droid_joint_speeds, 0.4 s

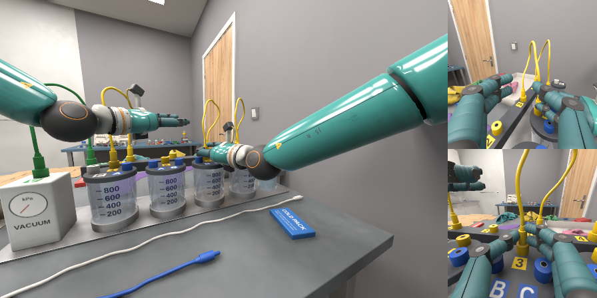R joints 99 17 -108 62 -53 -33 -110, 659 194 171, 65 76 0, 76 -65 5, 6, tips 0 -12 144, 12 11 146, -12 12 146. L joints 102 83 -116 113 -49 -43 -125, 616 264 258, 93 -36 3, -35 -93 -8, 31, tips 0 25 146, 12 -23 146, -12 -24 146. Torso joints 477. Base. Camera 198 22 240, 96 24 -14, 24 -97 0

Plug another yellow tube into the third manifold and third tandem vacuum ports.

[0.00, 0.00, 0.00, 0.00, 0.00, 0.00, 0.00, 0.96, 0.000, -0.090, 0.050, 0.000, 0.077, 0.032, 0.000, 0.078, 0.035, 0.00, 0.00, 0.00, 0.00, 0.00, 0.00, 0.00, 0.69, 0.000, 0.009, 0.000, 0.000, -0.008, 0.000, 0.000, -0.010, -0.001, 0.000, 0.000, 0.000, 0.000]
